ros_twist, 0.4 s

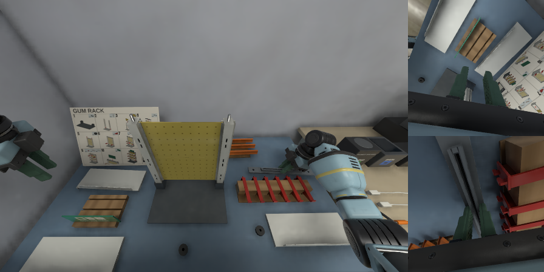R 556 -380 44, 1 30 -95, -100 5 1, 14. L 386 411 302, 2 -1 -100, 92 39 1, 28. Base. Head 0 43. Camera 190 0 611, 73 0 -69, 0 -100 0

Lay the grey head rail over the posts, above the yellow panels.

right_twist: {linear: {x: -0.001, y: 0.001, z: 0.002}, angular: {x: 0.00, y: 0.00, z: 0.00}}
right_gripper: {position: 0.000}
left_twist: {linear: {x: 0.000, y: 0.000, z: 0.000}, angular: {x: 0.00, y: 0.00, z: 0.00}}
left_gripper: {position: 0.028}
cmd_vel: {linear: {x: 0.000, y: 0.000}, angular: {z: 0.000}}
head: {pan: 0.00, tilt: 0.00}
